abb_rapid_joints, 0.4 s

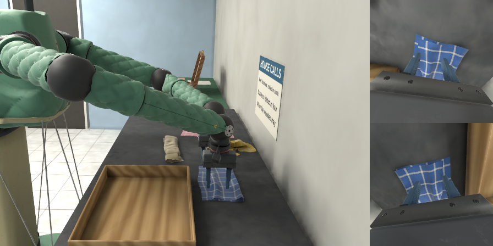R joints 91 52 -114 88 91 -67 -55, 840 -416 892, 0 0 -100, -100 -1 0, 55. L joints 73 2 -86 69 72 -86 -23, 832 -221 890, 0 0 -100, 100 1 0, 53. Torso joints 758. Base. Camera 720 -1458 1431, 0 96 -29, 100 0 2
T_ROB_R: MoveAbsJ [91.4,52.0,-113.7,87.8,91.4,-67.0,-54.9], vmax, fine, tool0;
T_ROB_R: g_MoveTo 55.1;
T_ROB_L: MoveAbsJ [72.8,2.2,-86.4,68.7,72.4,-86.0,-23.0], vmax, fine, tool0;
T_ROB_L: g_MoveTo 52.7;
Set_torso [758.0];
Set_base [0.0,0.0,0.0];

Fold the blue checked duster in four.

T_ROB_R: MoveAbsJ [91.4,51.9,-113.6,87.5,91.5,-67.1,-55.1], vmax, fine, tool0;
T_ROB_L: MoveAbsJ [72.9,2.2,-86.3,68.8,72.5,-86.1,-23.0], vmax, fine, tool0;
T_ROB_L: g_MoveTo 57.7;
